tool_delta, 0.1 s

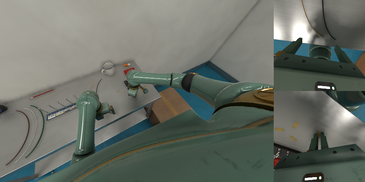R -16 600 341, 0 100 0, -35 0 -94, 10. L -201 552 167, 0 100 0, 92 0 40, 110. Camera 612, 0 84 54, 100 0 0

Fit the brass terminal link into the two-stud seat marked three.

R502508502500501482501 L500500500
